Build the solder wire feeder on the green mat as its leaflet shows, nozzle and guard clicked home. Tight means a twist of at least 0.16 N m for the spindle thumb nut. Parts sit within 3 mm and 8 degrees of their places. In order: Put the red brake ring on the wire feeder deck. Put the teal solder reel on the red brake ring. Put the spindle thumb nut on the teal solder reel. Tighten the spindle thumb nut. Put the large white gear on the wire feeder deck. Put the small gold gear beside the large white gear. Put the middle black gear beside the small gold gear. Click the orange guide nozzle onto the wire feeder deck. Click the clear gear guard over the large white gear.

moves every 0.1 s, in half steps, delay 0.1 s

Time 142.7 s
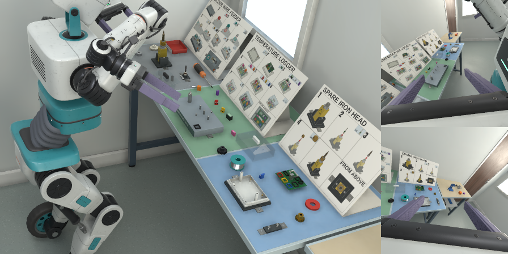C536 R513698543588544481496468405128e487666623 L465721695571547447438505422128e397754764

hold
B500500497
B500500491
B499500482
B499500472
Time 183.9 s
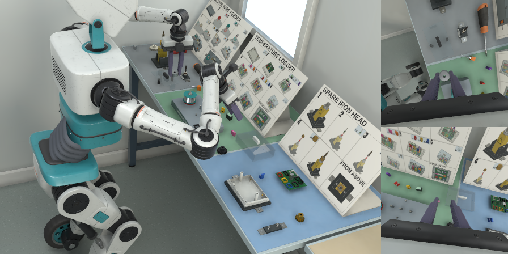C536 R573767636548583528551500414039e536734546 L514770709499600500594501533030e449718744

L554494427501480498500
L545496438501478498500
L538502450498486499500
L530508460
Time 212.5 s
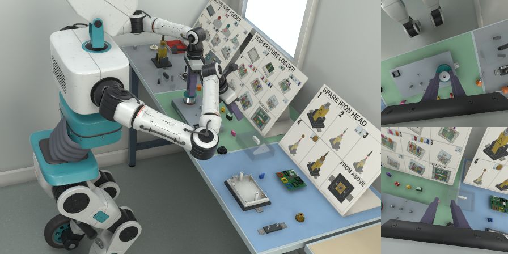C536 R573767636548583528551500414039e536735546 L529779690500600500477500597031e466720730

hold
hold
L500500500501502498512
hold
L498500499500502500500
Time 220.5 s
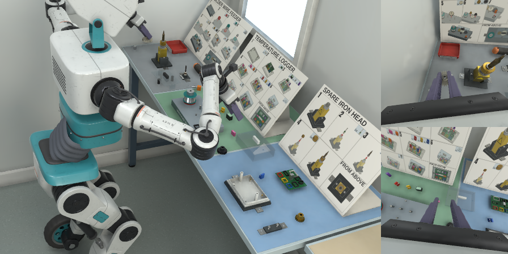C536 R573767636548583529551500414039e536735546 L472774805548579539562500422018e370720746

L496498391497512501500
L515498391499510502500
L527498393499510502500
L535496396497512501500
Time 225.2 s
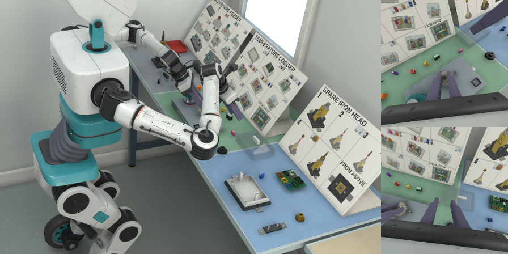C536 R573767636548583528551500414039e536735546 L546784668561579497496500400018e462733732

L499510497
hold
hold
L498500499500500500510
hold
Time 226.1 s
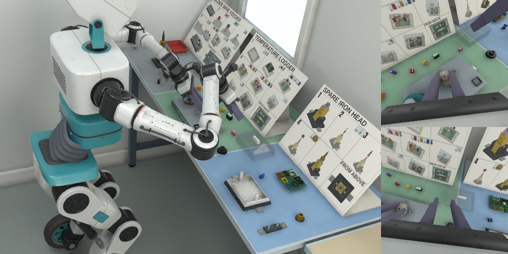C536 R573767636548583528551500414039e536735546 L546785668561579497496500400028e462734732

L502500501
hold
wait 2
R509500484500504500500 L499486502
R518502464500508500500 L499472509500500500510
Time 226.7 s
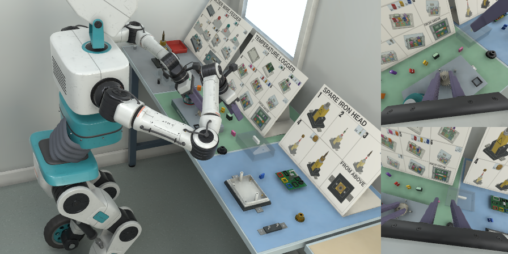C536 R573767636548583528551500414039e536735545 L546785668561579497496500400028e462734732

R531504439501514498500 L495462532e483470520
R540506419501518498500 L492460558499498502500
R544508408501520498500 L490466577499486502500
R549508404501520498500 L487474590500474504500
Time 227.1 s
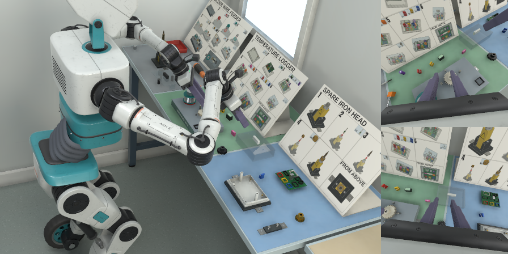C536 R581768621551583523541500409039e530734533 L545777677561579498498499400038e456728739

R551508400501520498500 L487478594501474505500
R549506399501522498500 L489480595501478503500
R549506399499522497500e465480452 L488480597501480503500
R549506399499522497500 L487480594501482503500
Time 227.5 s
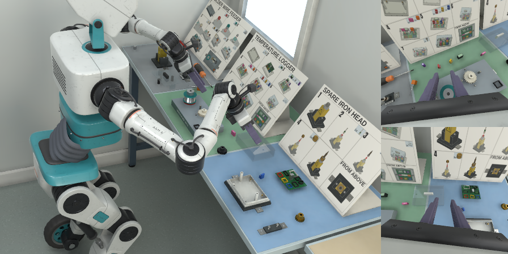C536 R592770599556582515526501403039e522731521 L542772698558581509516500401038e448725745

R549508399501522498500 L488480588501482503500
R548508401501522498500 L489484579500484504500
R549506399499522497500 L492488558499488502500
R549506399499522497500 L494492538500492500500
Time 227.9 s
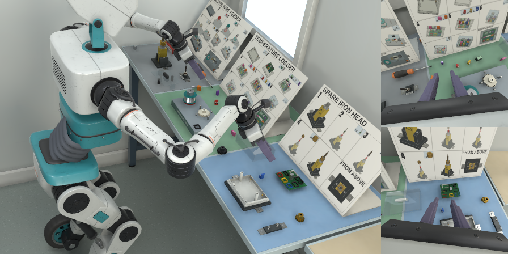C536 R603771577558581506509501400039e516728514 L539768716555582516528500404038e441724749

R549506399499522497500 L498496520
R548508401499522497500
R546508404499526497500
R543506407499530497500
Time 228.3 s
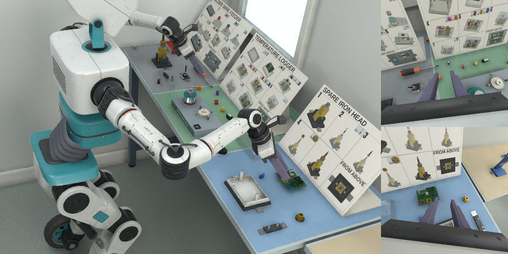C536 R614773555560580496492500400039e514728512 L539767720554582517530500405038e440723749

R538510418498526496500
R534518430498516496500
R529532443
R523542453
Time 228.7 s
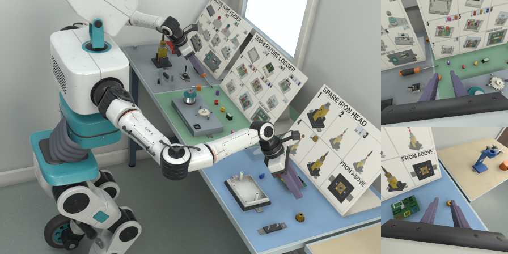C536 R622776537560579486477500403039e514729513 L539767720554582517530500405038e440723749

R513542473
R506534490500502500500
R501522498
R501512498
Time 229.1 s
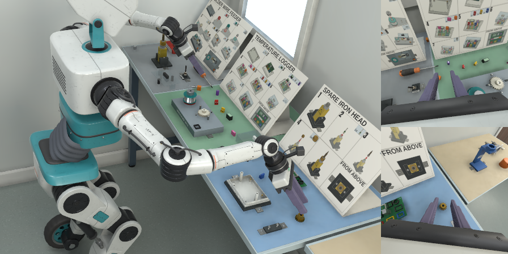C536 R624785532559579485476500403039e515730513 L539767720554582517530500405038e440723749

hold
hold
hold
R502514501500500500497
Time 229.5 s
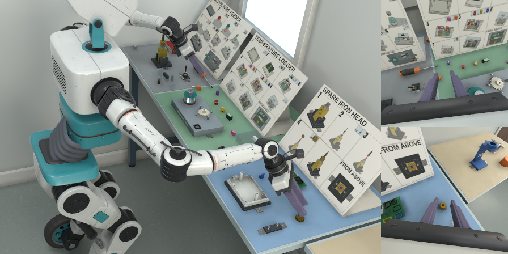C536 R624786532559579485476500403039e515730513 L539767720554582517530500405038e440723749

R504530500500500500492
R504536500
R502530501
R500518500
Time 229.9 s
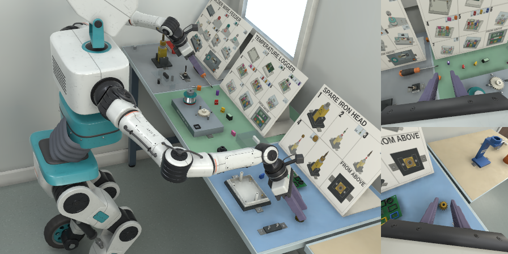C536 R625792532559579485476500403031e515732514 L539767720554582517530500405038e440723749

R500506500
hold
R500500500500500500469
hold
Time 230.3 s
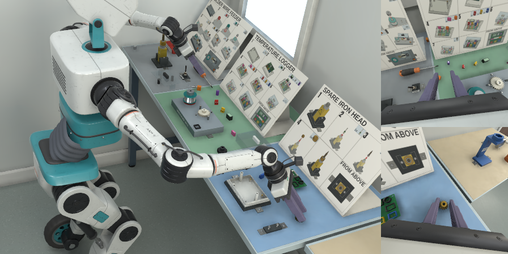C536 R625793532560579485476500403018e515732514 L539767720554582517530500405038e440723749

R500500500
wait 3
R500482500
R498462503
R492440514
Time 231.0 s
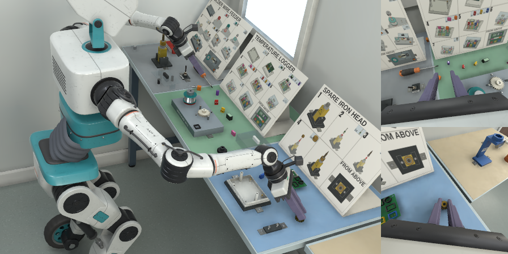C536 R625790532559579485476500403018e515731514 L539767720554582517530500405038e440723749

R484428528
R471436550500498500500
R461454567500494500500e497482494
R461476572500480500500 Le500496500
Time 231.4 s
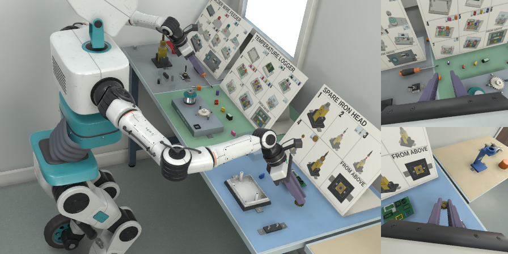C536 R620777541560579486477500403018e514728513 L539767720554582517530500405038e440724749

R463492571500466500500
R459500578502464501500
R452500590502470501500
R446498596500472500500
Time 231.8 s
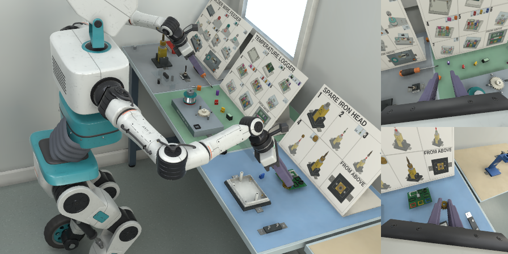C536 R611775557562579500500500400018e511726510 L539767720554582517530500405038e440723749

R446500596499474502500
R447498594501474503500
R446498596502474501500
R446498596500474500500
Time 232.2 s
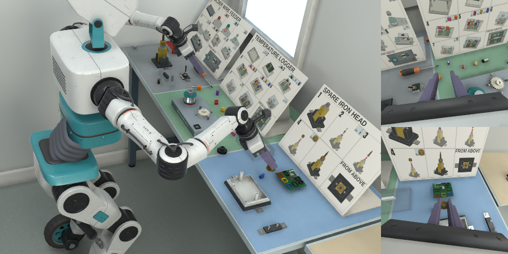C536 R599774579560579512519500402018e513727512 L539767720554582517530500405038e440723749

R446498596500474500500
R446498596500474500500
R445498595500474500500
R446498593502474501500
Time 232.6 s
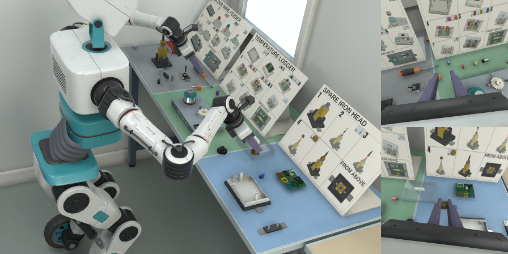C536 R587774600557579523538500408018e519731517 L539767720554582517530500405038e440723749

R447498594502474501500
R445498595500474500500
R445498595500474500500e535516551
R445498595500474500500e535514555
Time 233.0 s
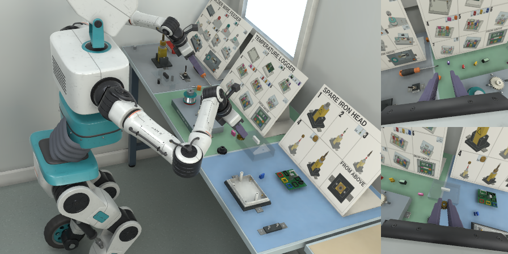C536 R575773621551579534556500417018e526735527 L539767720554582517530500405038e440723749

R445498595502474501500e533514559
R443498594502474501500
R444496592500474500500
R444498592500474500500
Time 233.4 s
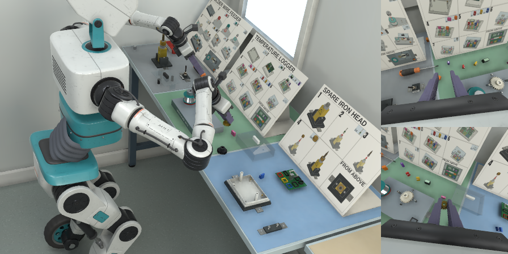C536 R563773642543579544571500430018e534739542 L539767720554582517530500405038e440723749

R444498592500474500500
R445498591502474501500
R448498585502476501500
R454498571503472499500
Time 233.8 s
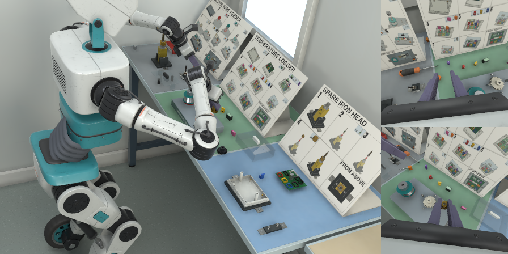C536 R551773662534579551583500445018e538741558 L539767720554582517531500405038e440723749

R463500555501472498500
R471506546500482500500
R476512541e503500539
R482518531
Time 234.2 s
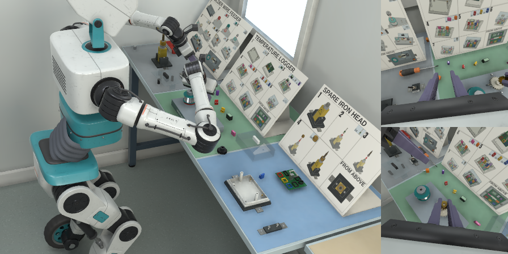C536 R543773674525579556591500459018e539742567 L539767720554582517530500405038e440723749

R488520521
R493518512
R496514507
hold
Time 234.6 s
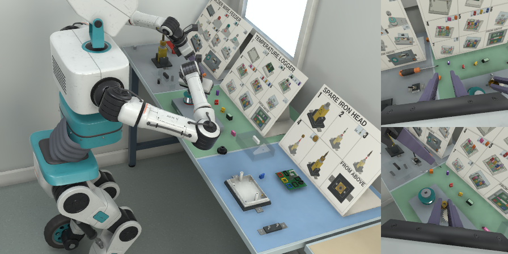C536 R540777679525579556591500459018e538744570 L539767720554582517530500405038e440723749

R499502502
R500500500
hold
hold
hold
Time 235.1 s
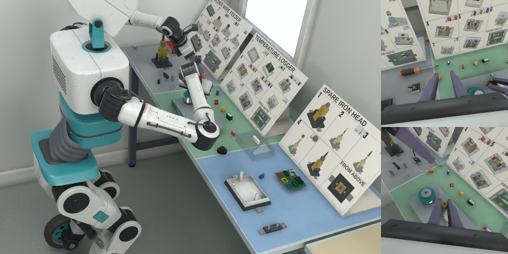C536 R540778679525579556591500459018e538744570 L539767720554582517530500405038e440723749

hold
R500500500500502500500
R500504500500506500500
R500508500500508500500
R500510500
R500510500
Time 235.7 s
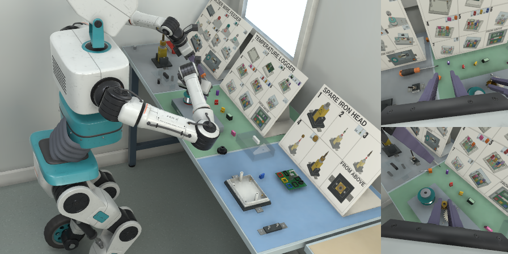C536 R540779679527579555589500455018e538745571 L539767720554582517530500405038e440723749

R500510500
R500512500
R498512499
R500512500
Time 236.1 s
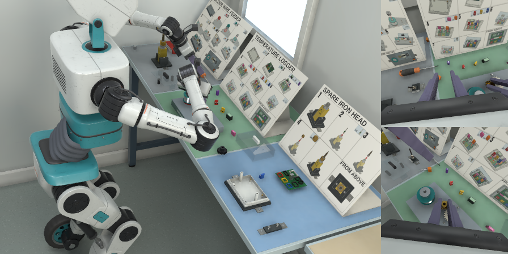C536 R540782679528579555589500455018e538746570 L539767720554582517530500405038e440723749

R500510500
R500510500
R500510500
R500510500
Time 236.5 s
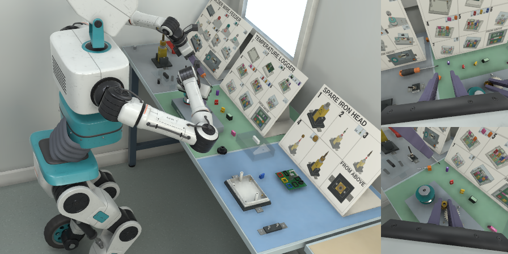C536 R540784679528579555589500455018e537747570 L539767720554582517530500405038e440723749

hold
R501502498
hold
hold
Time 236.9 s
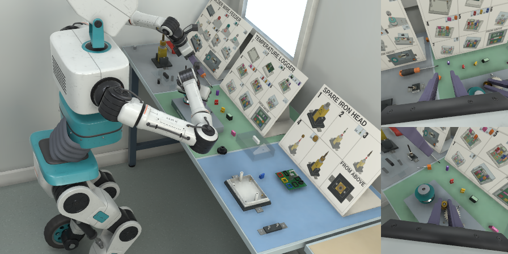C536 R540785679527579555589500455018e537748570 L539767720554582517530500405038e440723749

hold
R498502499500500500510
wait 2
R500502500
hold
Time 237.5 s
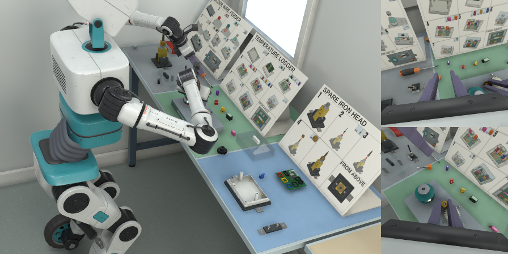C536 R540785679528579555589500455024e537748569 L539767720554582517530500405038e440723749

hold
hold
hold
R501484498
R503470490500500500511
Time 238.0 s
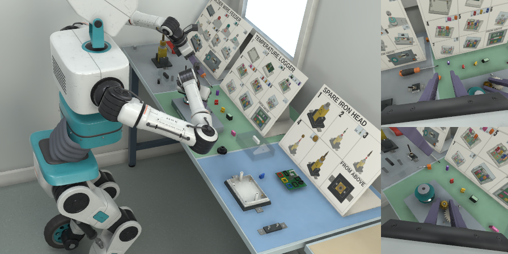C536 R540784679527579555589500455028e537747570 L539767720554582517530500405038e440723749

R512466463
R523470437498504499500
R529482422497522501500
R531494414495540504500
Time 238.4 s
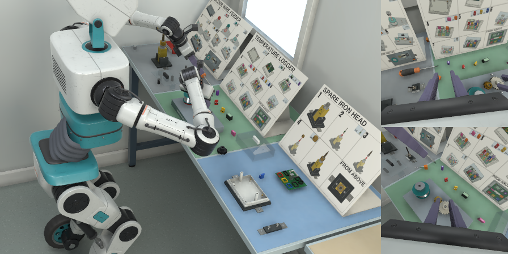C536 R545778666531579552586500449039e537744560 L539767720555582517530500405038e440723749

R535500407495542504500
R536502403495536504500
R537502401495532504500e486480432
R535502400495532504500
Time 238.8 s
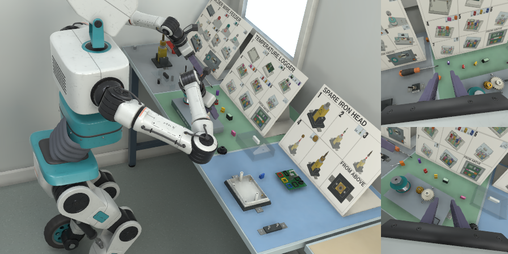C536 R552778645542582540568501427039e535741547 L539767720555582517530500405038e440723749

R534500402495532504500
R532502405495532504500
R528504419497534505500
R523506432498532503500
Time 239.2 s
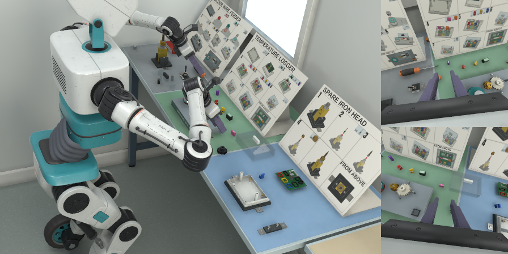C536 R559778625547584526548501412039e530738534 L539767720555582517530500405038e440723749

R520516442496520502500
R517524450
R511528469
R504526486
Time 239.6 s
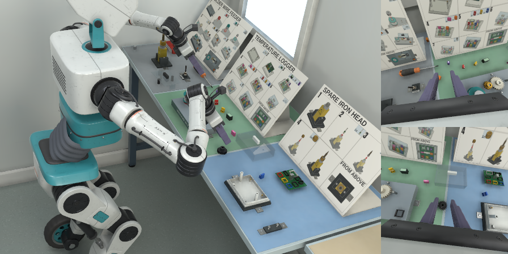C536 R563783615548585521540500408039e525737526 L539767720555582517530500405038e440723749

R502518497
R501510498
R500504500
R500502500
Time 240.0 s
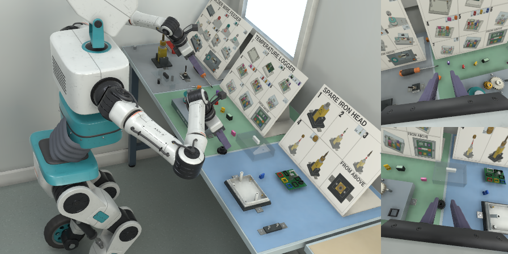C536 R563786614548585521540500408039e524738526 L539767720554582517530500405038e440723749

hold
hold
R499512509500500500497
R500526516
R501532514
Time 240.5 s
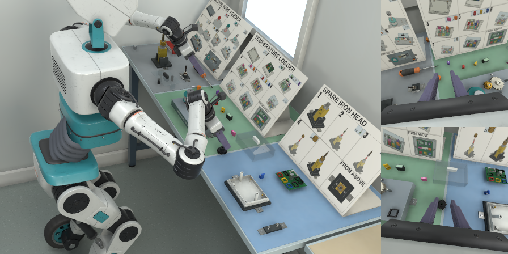C536 R563789616548585521540500408036e525739527 L539767720554582517530500405038e440723749

R499530509501500498495
R500520504
hold
hold
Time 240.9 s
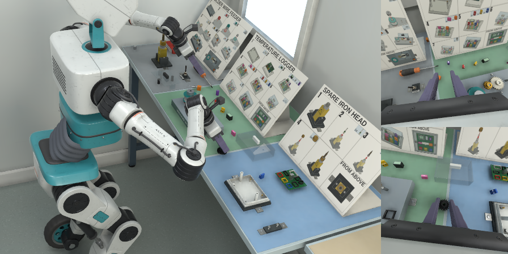C536 R563793617549585521540500408031e525741528 L539767720554582517530500405038e440723749

R500498500500500500469
hold
hold
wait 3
R500484500
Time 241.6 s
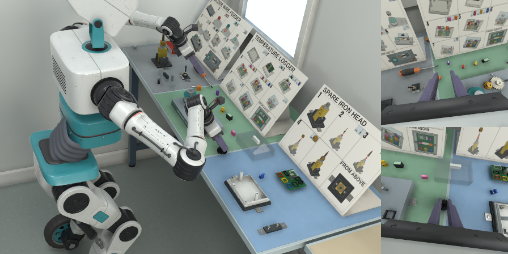C536 R563793617549585521540500408018e525741528 L539767720554582517530500405038e440723749

R499464502
R495442513
R489428531e530480536
R481434556499496502500
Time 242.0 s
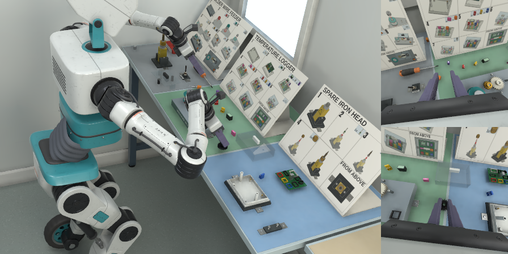C536 R562783619549584521540500408018e529738532 L539767720554582517530500405038e440723749

R474452580499492502500
R472472592500490500500
R469486598501486498500
R468492595501486498500
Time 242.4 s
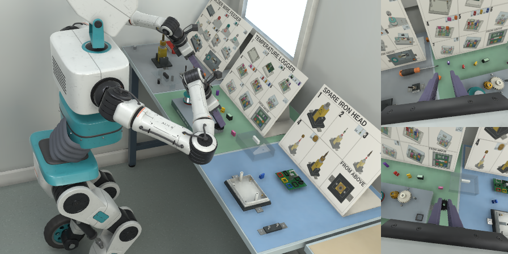C536 R557774637547585524546500411018e537739552 L539767720554582517530500405038e440723749

R469496589503486499500
R477502572503490499500
R483510553
R489516535500498500500
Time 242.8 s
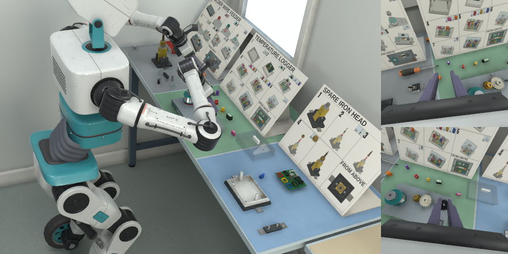C536 R551774655545584528553500415018e539740568 L539767720554582517531500405038e440723749

R493520524
R495518513
R496512507
R498506503
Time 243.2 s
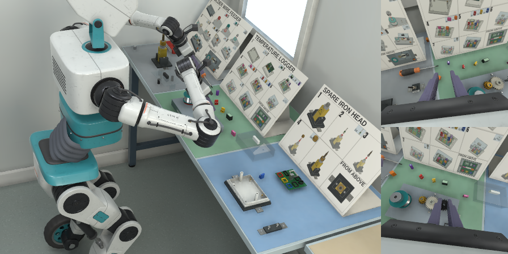C536 R549778659545585528553500415018e539742571 L539767720554582517530500405038e440723749

R499504502
hold
R500500500
hold
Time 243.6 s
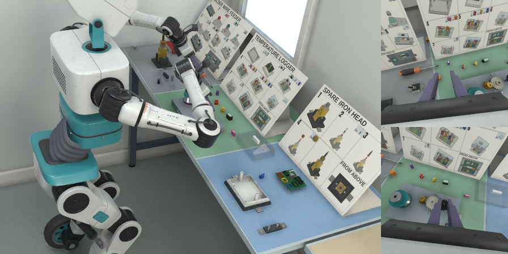C536 R549778660545585529553500415018e539742571 L539767720554582517530500405038e440723749

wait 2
R502502501
R502504501
R500508500
R500510500
R500510500
